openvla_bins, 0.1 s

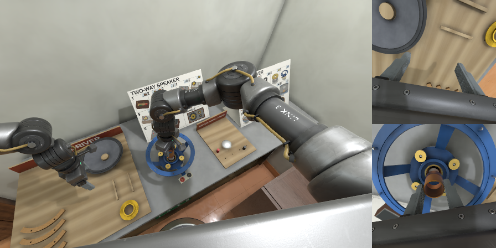R -76 122 717, 0 61 79, -50 69 -53, 38. L -402 217 632, 0 61 79, 55 66 -51, 88. Base. Camera 765, 0 -61 -79

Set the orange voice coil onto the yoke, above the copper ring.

128 130 131 128 128 128 81 128 128 128 128 128 128 203 128 128 128
